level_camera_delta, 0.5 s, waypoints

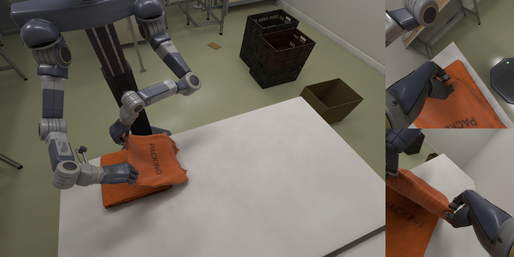R -267 743 289, 16 98 6, 93 -18 34, 1, tips 16 44 122, 18 61 126, 5 59 126, -13 52 122, -28 54 110. L -325 743 482, 9 99 3, 94 -10 34, 2, tips 16 -42 123, 16 -60 126, 4 -57 126, -13 -53 122, -28 -53 110. Base. Camera 1748, -1 81 58, 100 1 0

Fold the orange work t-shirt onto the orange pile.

R483516493501500498499t504527485i501478491m500488494r500500500l500500500 L483516493501500498498t503469483i504524490m501510495r501501500l500500500 B500500500
